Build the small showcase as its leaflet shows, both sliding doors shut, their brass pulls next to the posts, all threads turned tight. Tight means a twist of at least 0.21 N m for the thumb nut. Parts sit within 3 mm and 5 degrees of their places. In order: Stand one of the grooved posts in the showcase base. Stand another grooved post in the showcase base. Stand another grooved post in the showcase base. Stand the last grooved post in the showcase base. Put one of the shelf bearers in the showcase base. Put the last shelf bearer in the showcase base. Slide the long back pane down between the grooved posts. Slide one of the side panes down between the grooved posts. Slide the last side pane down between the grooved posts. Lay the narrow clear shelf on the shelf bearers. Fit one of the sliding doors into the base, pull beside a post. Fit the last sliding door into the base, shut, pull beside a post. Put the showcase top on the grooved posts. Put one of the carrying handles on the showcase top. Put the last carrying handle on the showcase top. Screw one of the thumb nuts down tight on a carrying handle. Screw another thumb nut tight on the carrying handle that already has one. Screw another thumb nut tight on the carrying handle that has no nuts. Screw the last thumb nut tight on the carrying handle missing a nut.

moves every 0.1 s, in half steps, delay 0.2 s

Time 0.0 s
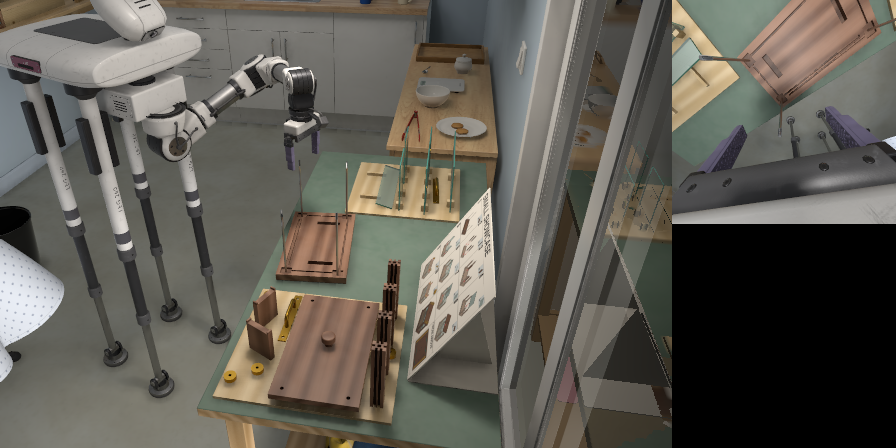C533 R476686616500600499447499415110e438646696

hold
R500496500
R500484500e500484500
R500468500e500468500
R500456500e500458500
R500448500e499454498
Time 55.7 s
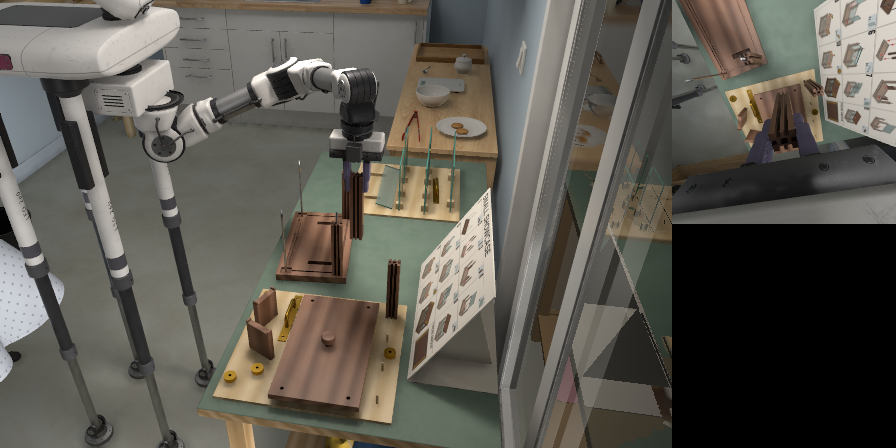C533 R509657522501600499598499480028e469619602

R408490561500494502500
R408490561500496502500
R409490563500494502500
R410490561500494502500
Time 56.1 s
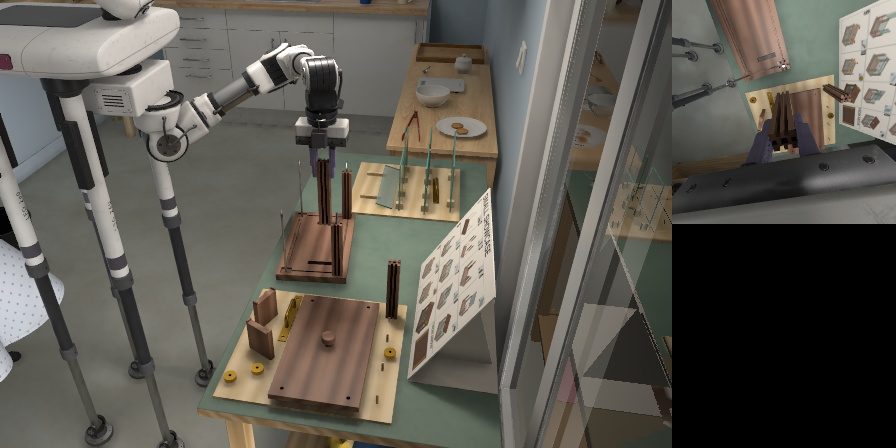C533 R490654535501600498599498484028e463615620

R418490555500496502500
R431494545502496502500
R454504532
R477514516
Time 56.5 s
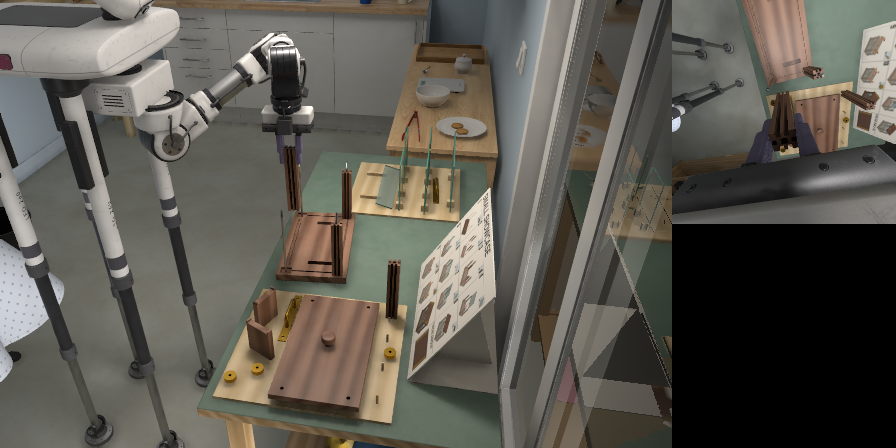C533 R471652548501600498599499487028e454614636

R490512505
hold
hold
hold
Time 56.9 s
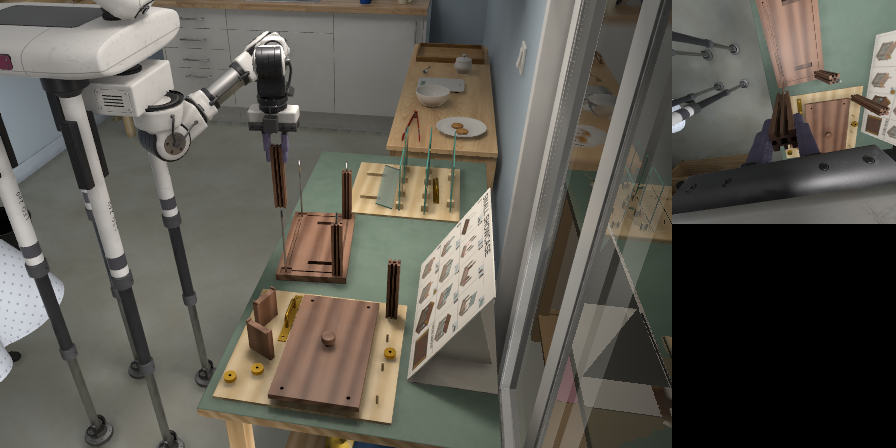C533 R464654552500600499599499489028e451614640

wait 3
R500504500
R500508500500498500500
R502510502
R500510502
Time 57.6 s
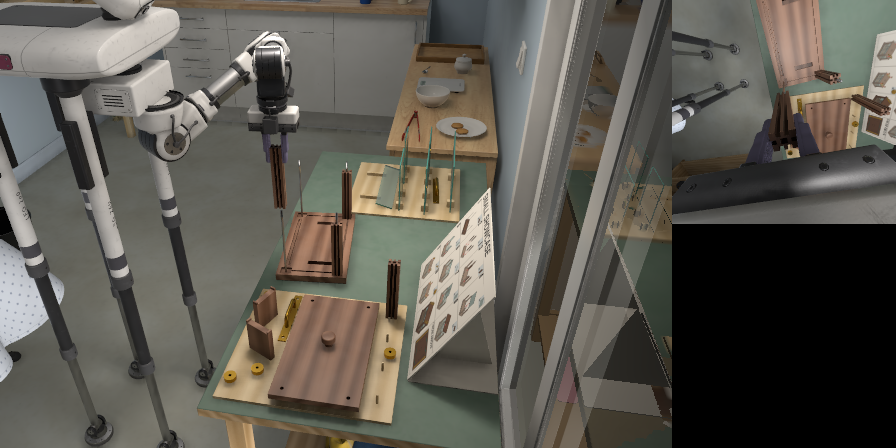C533 R464654552500600499599500489028e451614640

R500510500
R500508500
R500508500
R500506500
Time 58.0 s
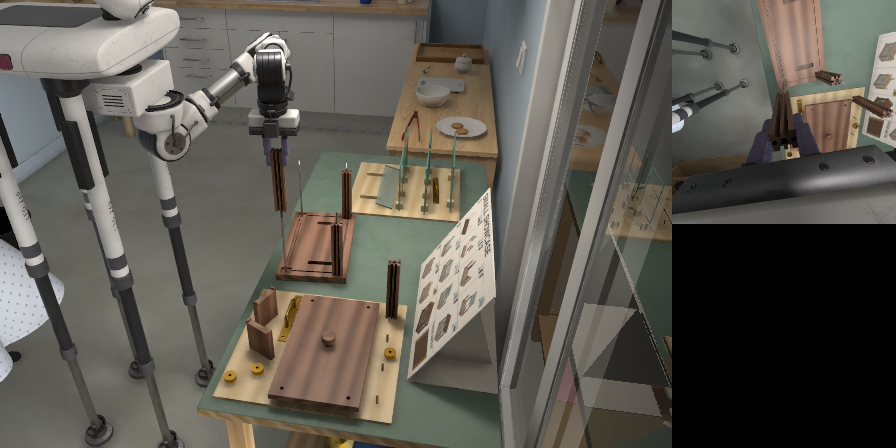C533 R464657552500600499599500489028e451615641

R500504500
hold
hold
hold
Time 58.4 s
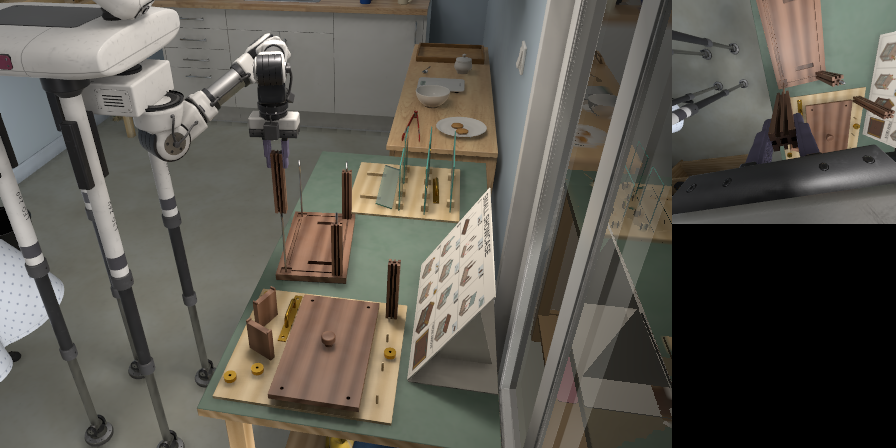C533 R464658552500600499599500489028e452616641

R500516500
R500536500
R500558500
R502576500
R500588500
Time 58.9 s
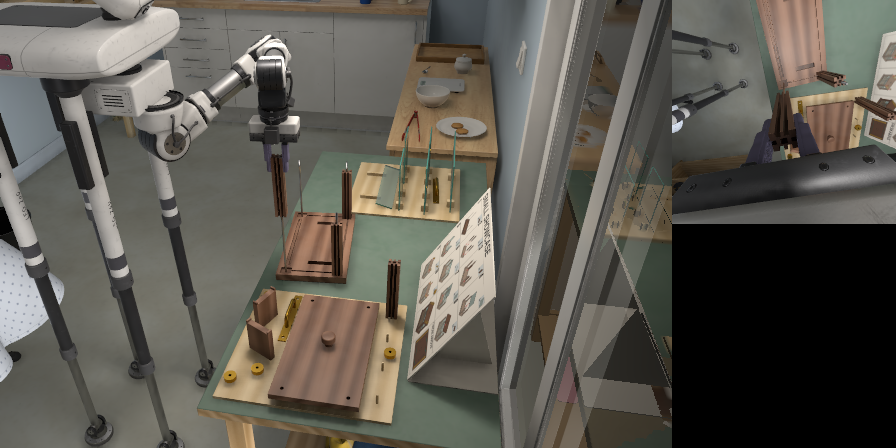C533 R464662552500600499599500489028e452617642

R500592500498500500500
R500592500
R500590500
R500584500
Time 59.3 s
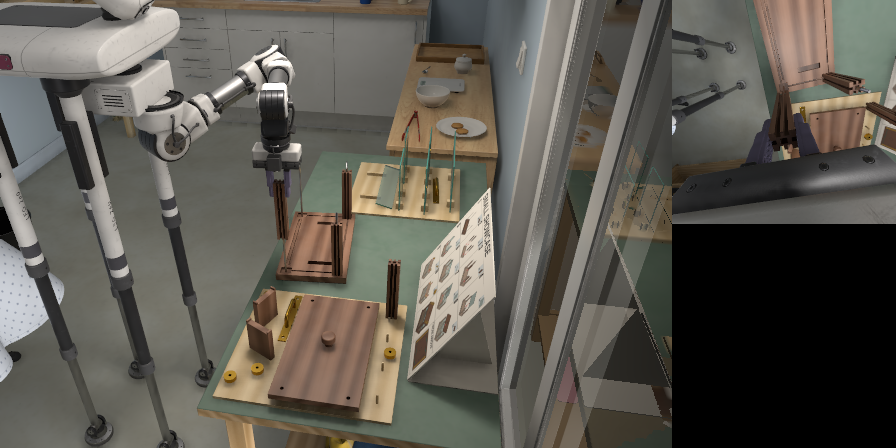C533 R464678552500600499599500489028e455625643

R500572500
R500552500500500500500
R500534500
R500516500
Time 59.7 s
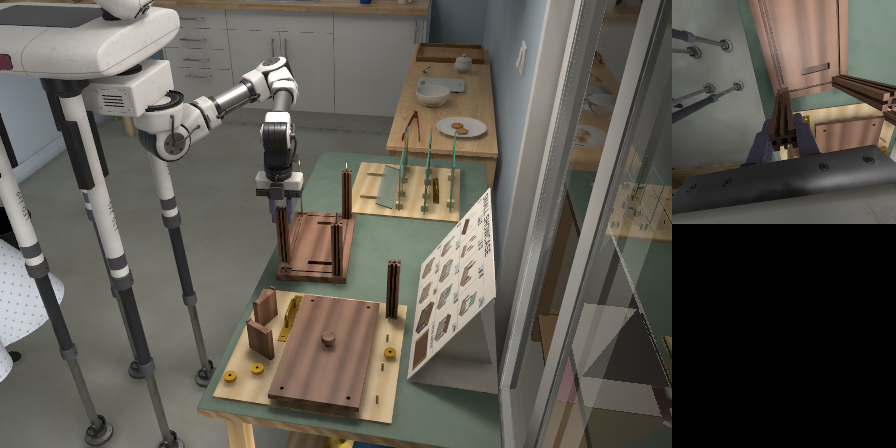C533 R464699552500600498599500489028e457633643

hold
hold
hold
hold
hold
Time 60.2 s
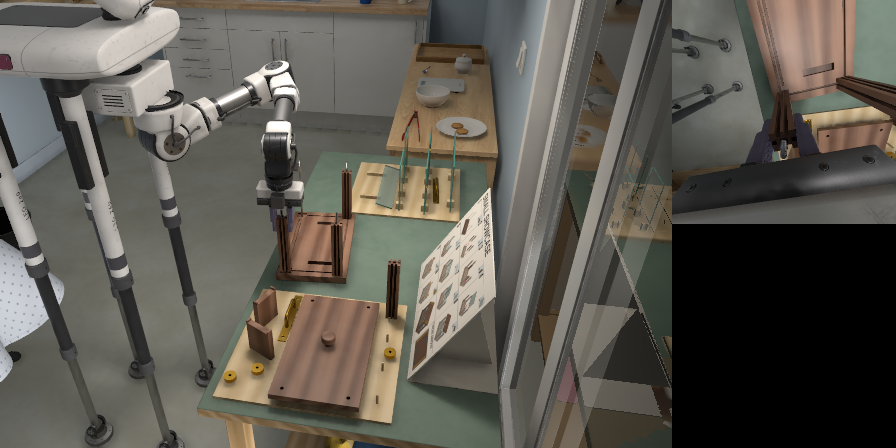C533 R464703552500600498599500489028e458635643

hold
R500500500
R500502500500502500500
hold
R500504498
R500506498502500500500
R500510500
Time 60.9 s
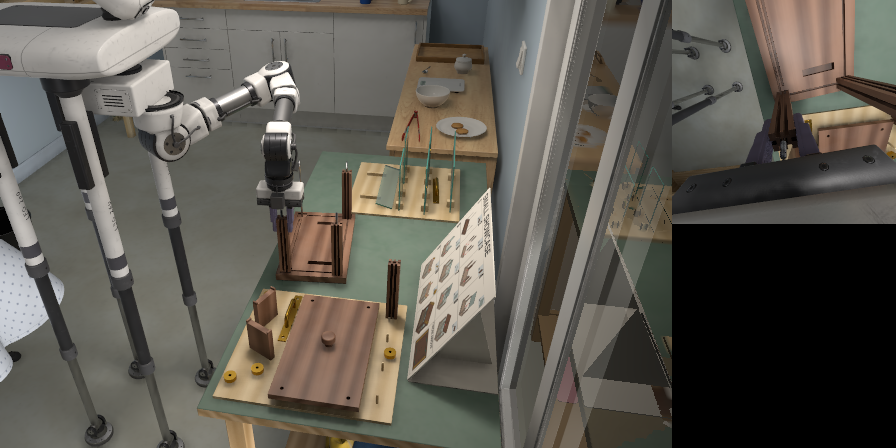C533 R464704552500600498599500488028e458635643

R500512500
R500514500
hold
hold
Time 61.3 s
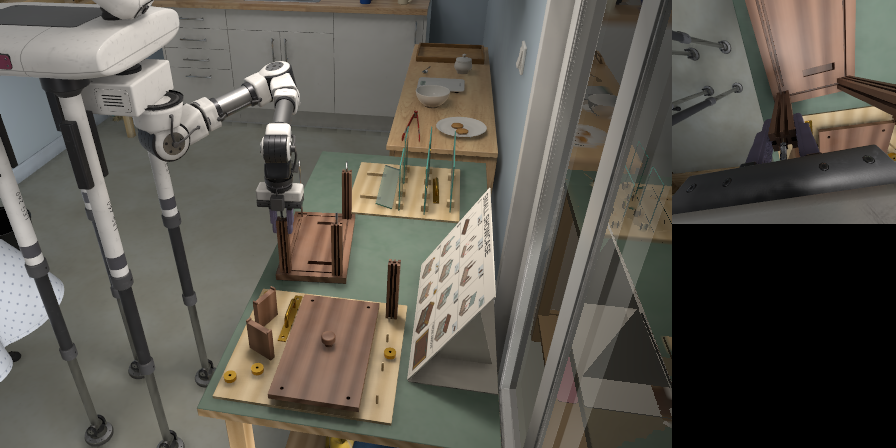C533 R464705552500600499599500488028e459635642

R500508500
R500502500
R500496500
R500492500
R500492500
R500496500
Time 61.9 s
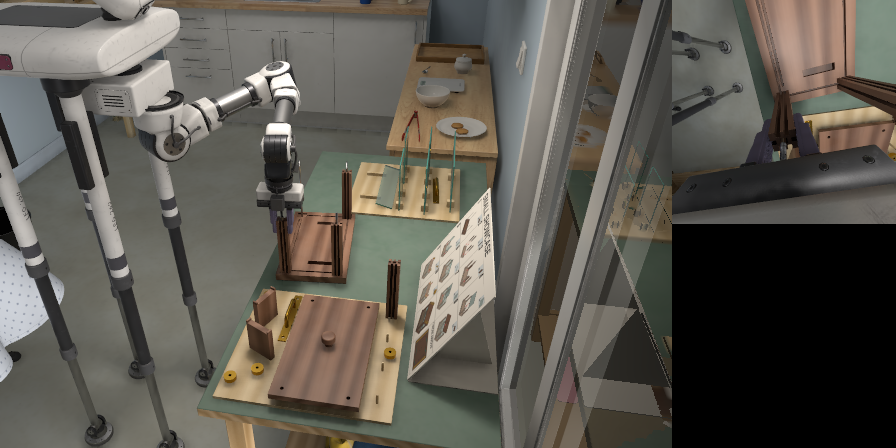C533 R464705552500600499599500488028e459635643

hold
hold
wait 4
R500500500498500500500
R500500502
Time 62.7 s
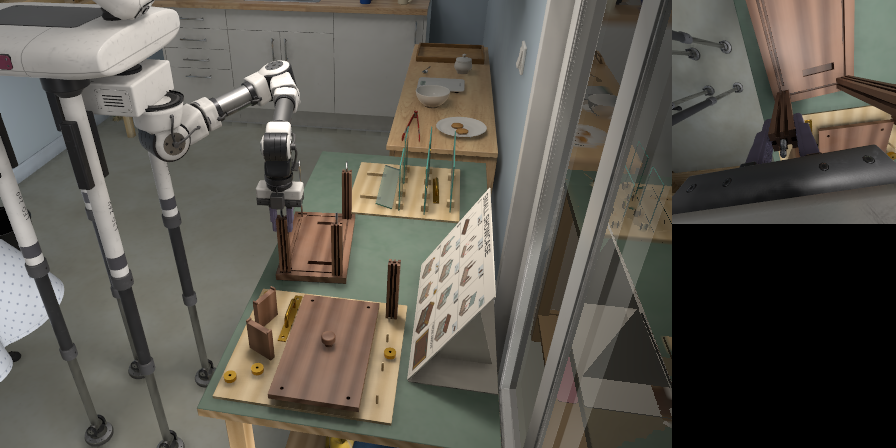C533 R464704552500600499599500488028e458634643

R500502502
R500504500
R500508500
R500508500
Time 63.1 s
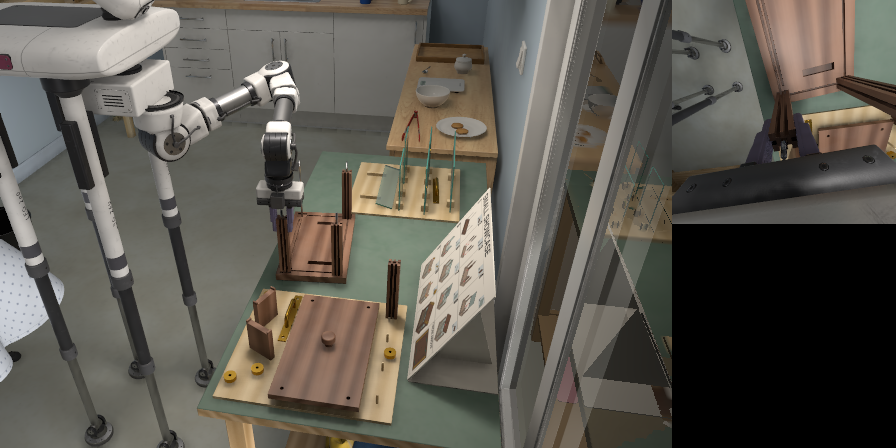C533 R464704552500600498599500488028e458635643

R500508500
R500508500
R500508500
hold
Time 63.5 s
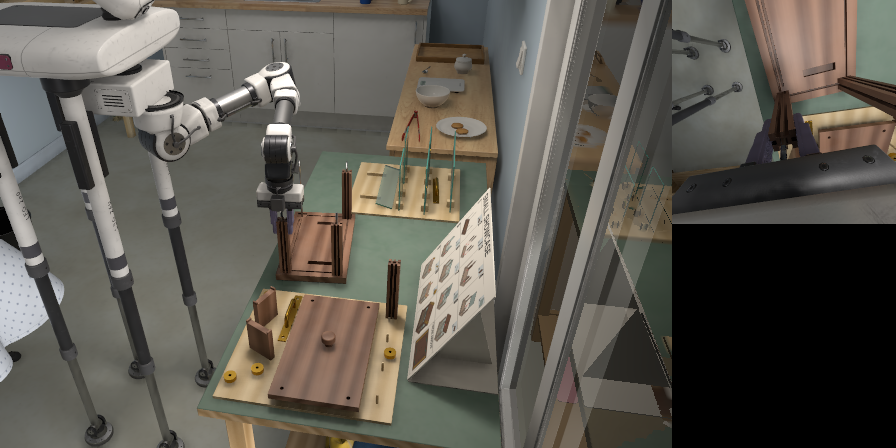C533 R464706552500600498599500488028e458636643

hold
R500502500498500500514
hold
hold
hold
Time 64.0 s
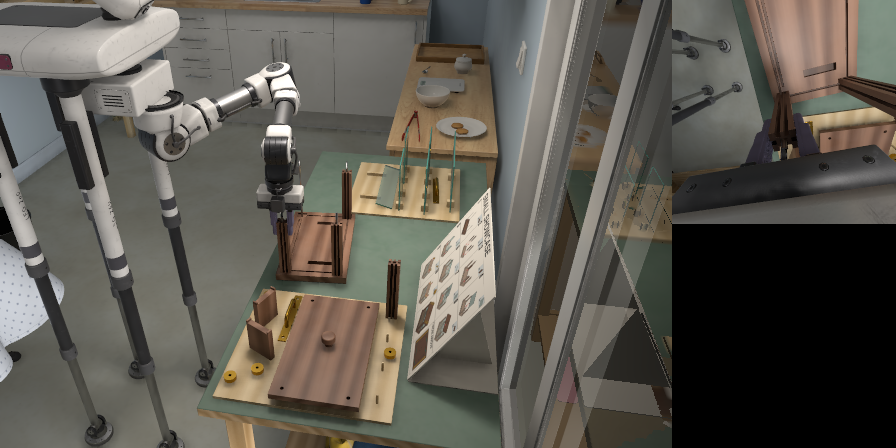C533 R464706552500600498599500488028e458636643

hold
hold
hold
hold
R500482500
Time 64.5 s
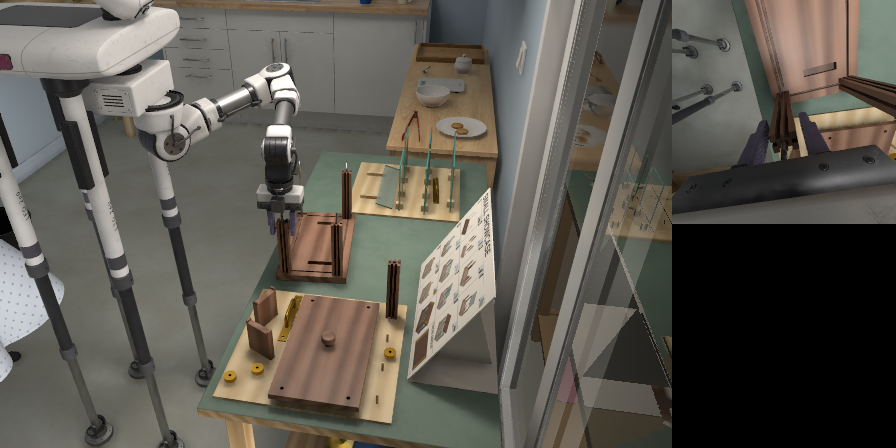C533 R464706552500600497599500488042e458636644

R500462500
R500436500
R502416500
R508404495
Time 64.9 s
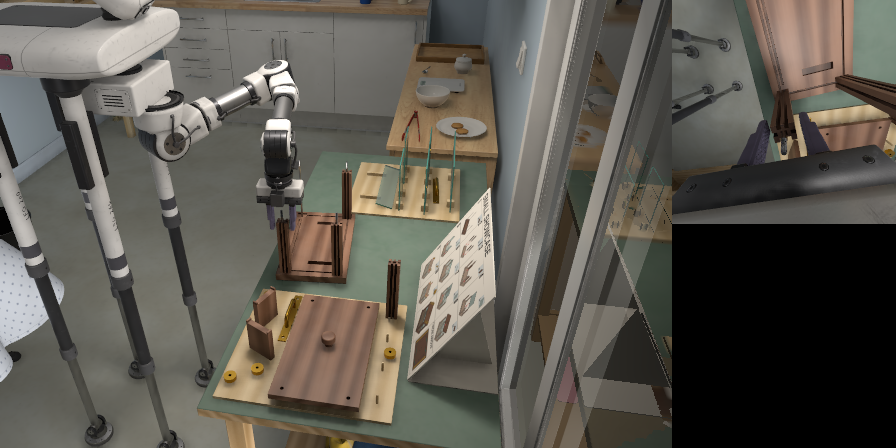C533 R464701552500600497599500488042e458634644

R519404488502502502516
R546426470
R571456454500502500500
R584492447500504500500
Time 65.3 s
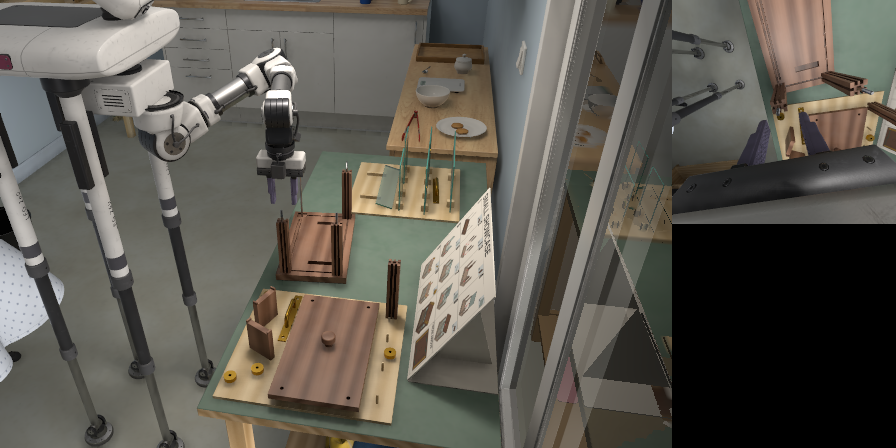C533 R467680550500600498599500488042e456626643

R588514445
R588524443500502498500
R590528445500504498500
R590528445
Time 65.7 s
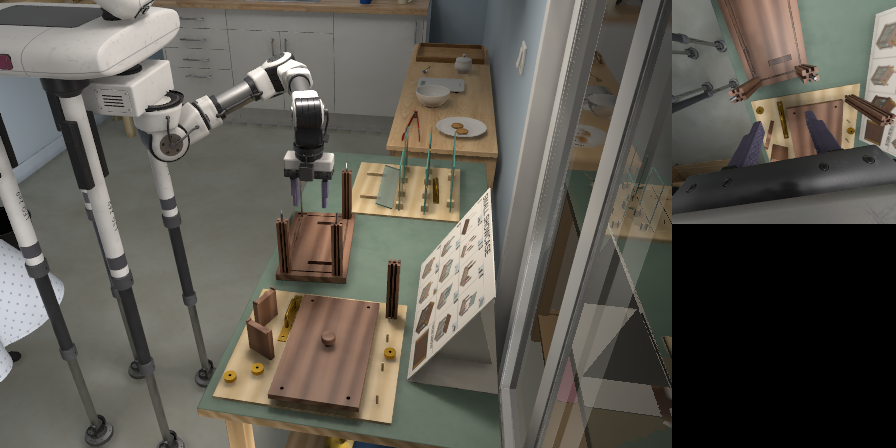C533 R486679539499600498599501486058e463625630

R590528445500502498500
R588528445500504498500
R588528445
R590528443502502498500
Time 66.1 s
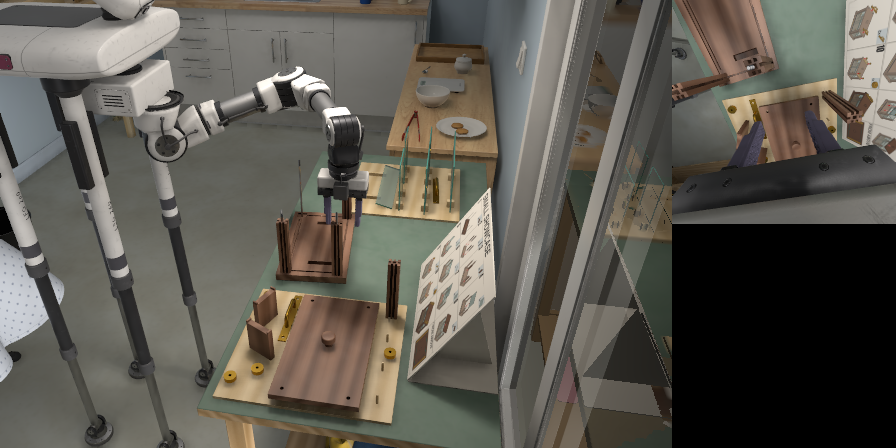C533 R505685527499600498599501484058e471630614

R588528445502504498500
R578526450
R565524459500502496500
R544524474
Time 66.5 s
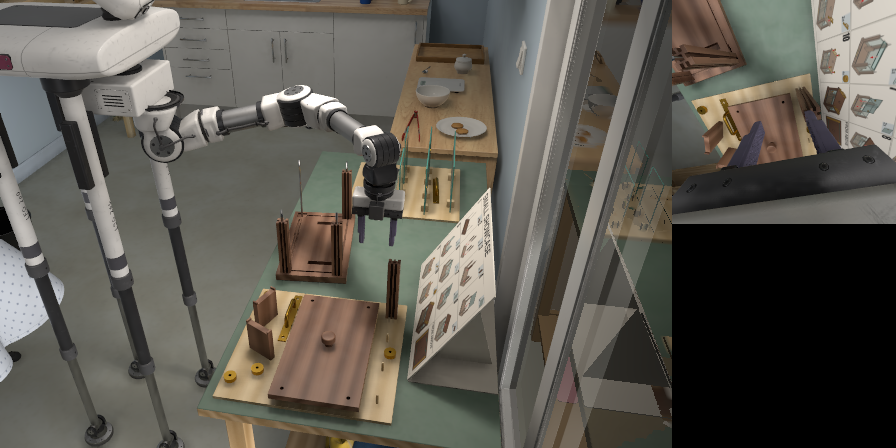C533 R524690515499600500598501481058e475635594

R523524486
R510516495
hold
R500502500
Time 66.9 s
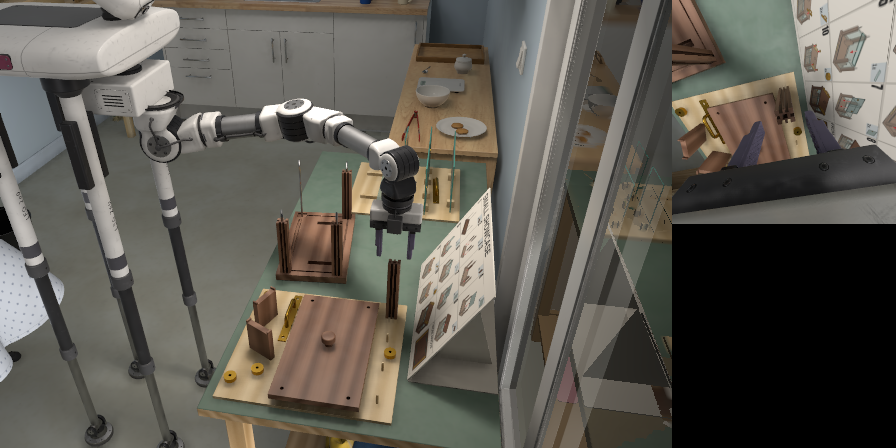C533 R532695510500600500598500480058e475640582

hold
hold
hold
hold
R500516500
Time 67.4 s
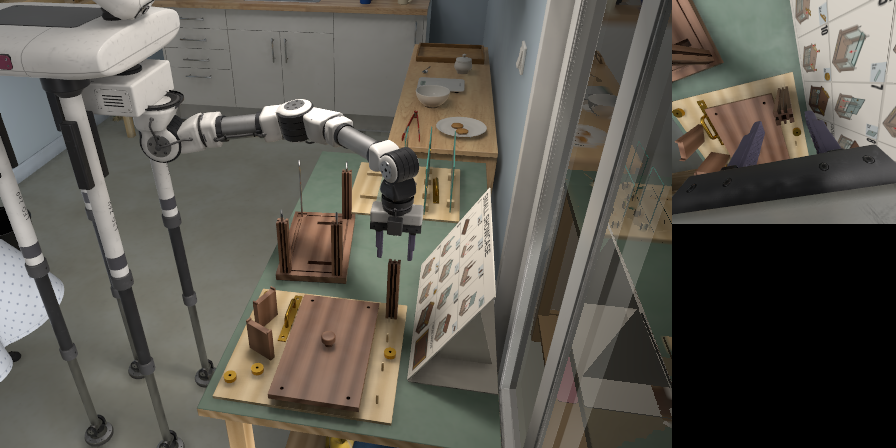C533 R532696510501600500598499480058e475640581

R500534500
R500548500
R500550500
R500544500
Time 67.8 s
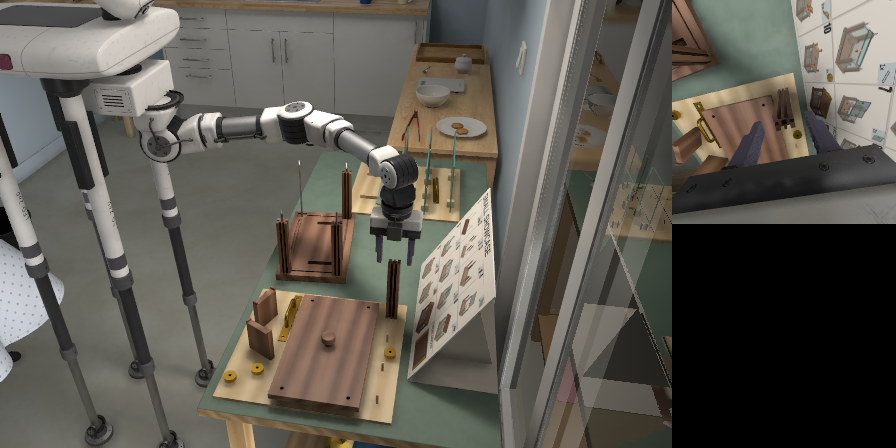C533 R532701510501600500598499480058e476642582

R500532500
R500516500
R500506500
hold
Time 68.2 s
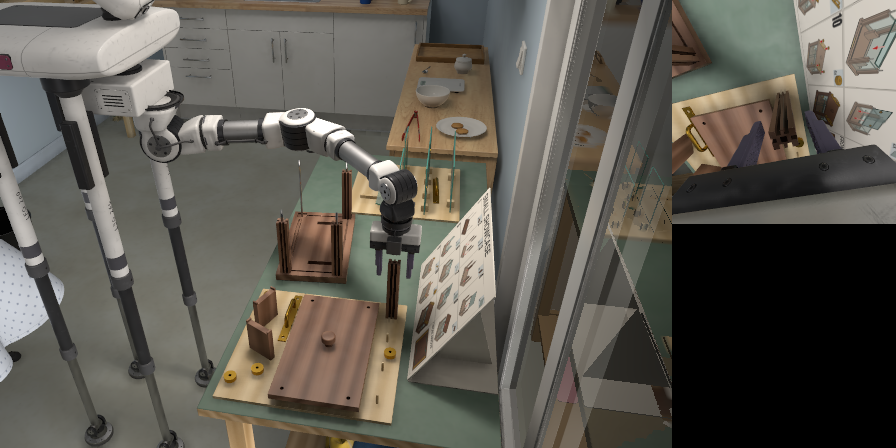C533 R532709510501600500598499480058e476646582

R500500500500500500460
R500500500500500500460
R500498500500500500460
hold
R500500498500500500460
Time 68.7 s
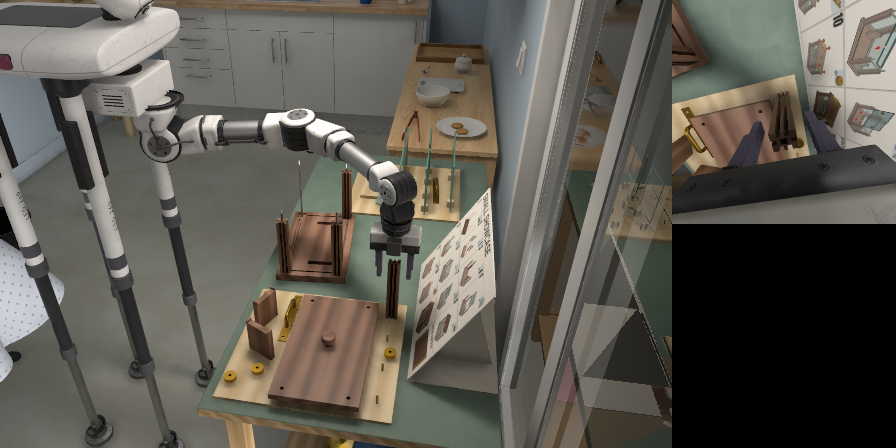C533 R532709510501600500598499480058e476647582

R500500498500500500471
hold
hold
hold
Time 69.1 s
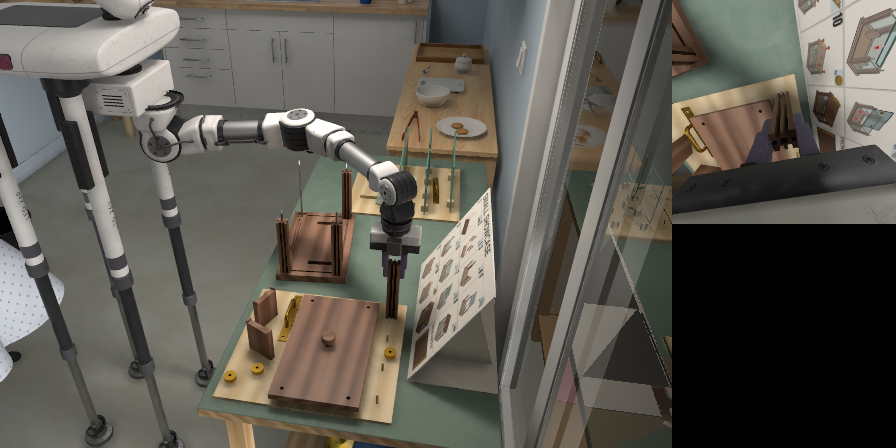C533 R532709510501600500598499480028e476647582

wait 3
R500484500
R500462500
R500434500
R500414500
R500402502
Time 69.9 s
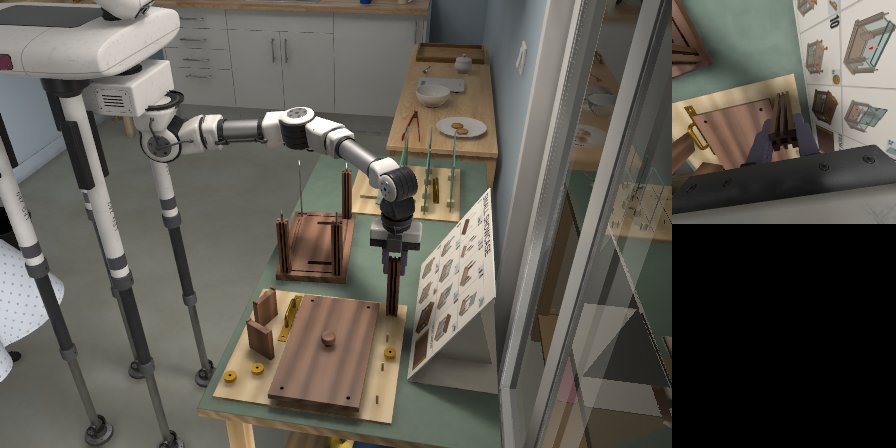C533 R532705510501600500598499480028e476645582

R496398506500500502500
R489400519
R481408538500498500500
R469426561
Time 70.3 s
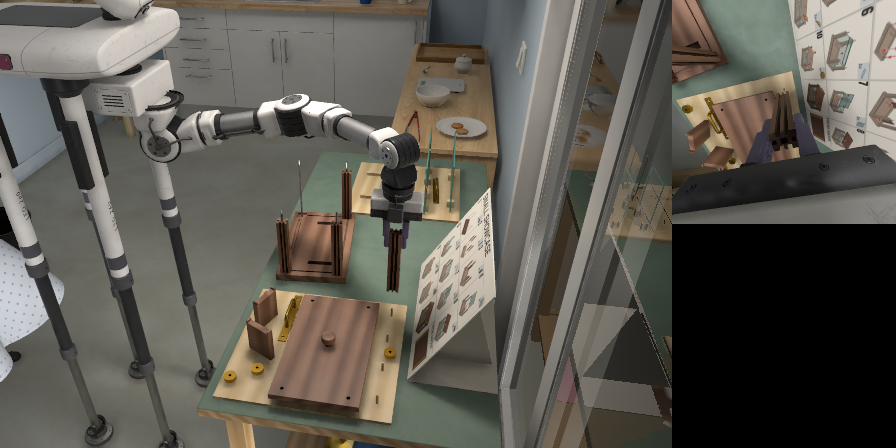C533 R532685511501600500598499480028e474635581

R460446575
R455464586500498502500
R451478592
R449482594500498502500
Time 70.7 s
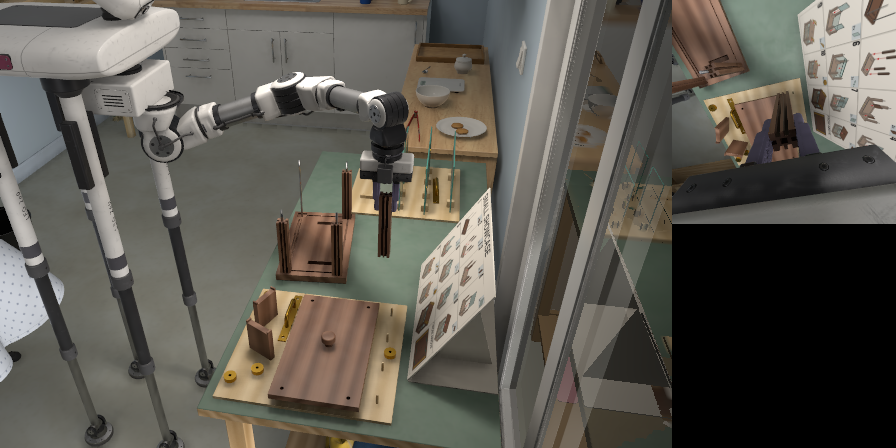C533 R526668522501600499598498481028e472625595

R451482594
R451482592500498502500
R449484592
R449484592500498502500
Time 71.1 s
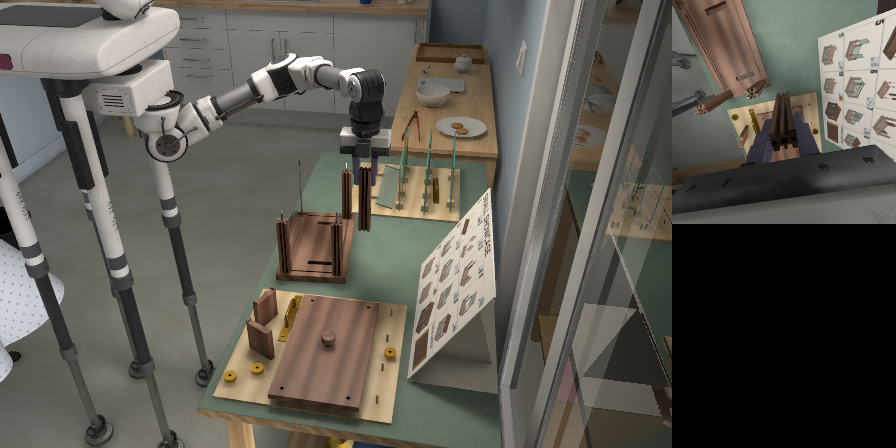C533 R515663542501600499598499483028e466621618

R451482592
R451482592500498502500
R451482594500496502500
R449482594
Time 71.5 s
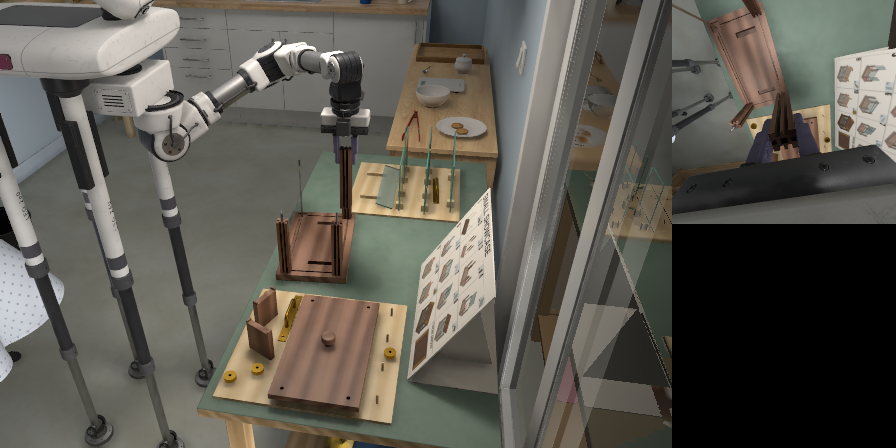C533 R505660560501600499599499484028e456619638

R451484592500498500500
R451484592
R449482594502498502500
R451482594
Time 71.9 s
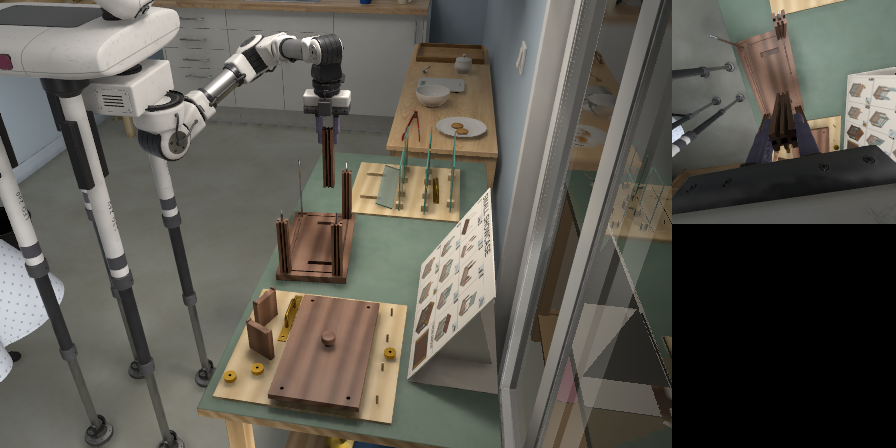C533 R493655583501600499599499486028e441620654

R451482592500498502500
R451482592e401492544
R451484590500498500500e399488536
R456496578500498500500e414498529
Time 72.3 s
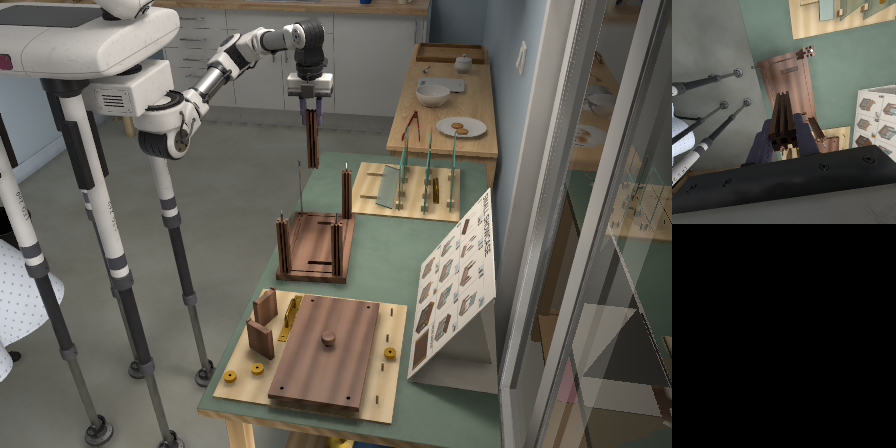C533 R483651603501600499599499487028e425622667

R467510563e425494518
R483522537e451494510
R493524515e480504506
R500516502
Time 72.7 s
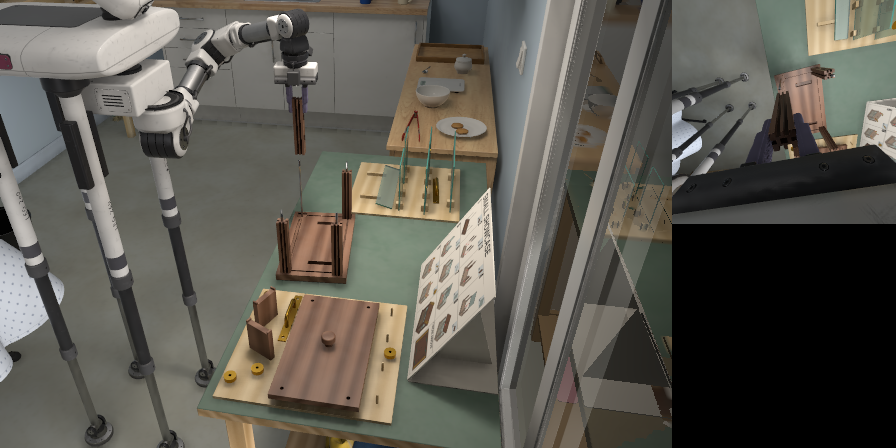C533 R473650620501600499599499489028e405620673

hold
hold
hold
hold
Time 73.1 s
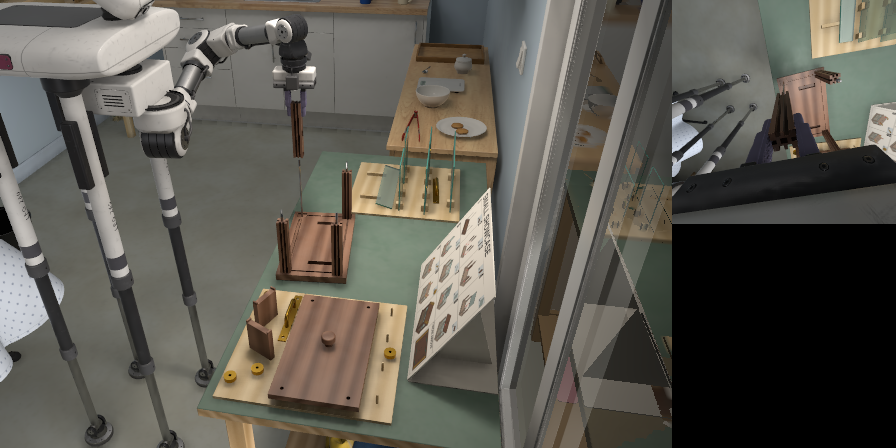C533 R473654622501600499599499489028e402621674

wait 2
R500504500
R500510502
R500512502
R500510502
R500508500
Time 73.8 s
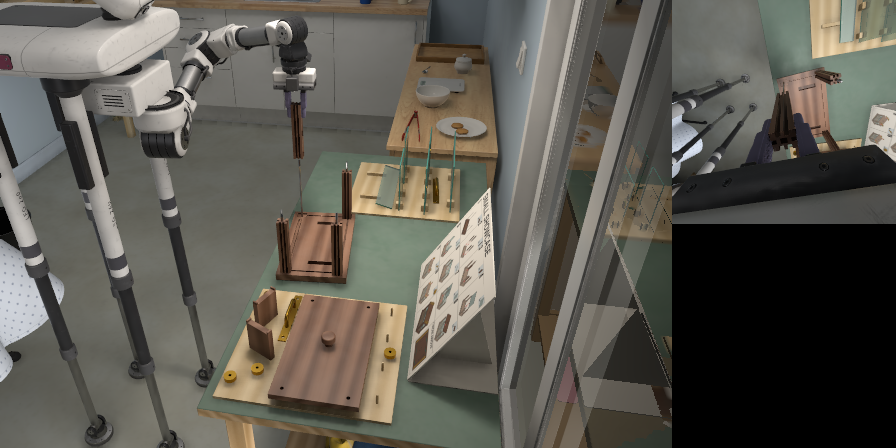C533 R473655622501600499599499488028e402622674

R500508500
R500508500
R500508500
hold
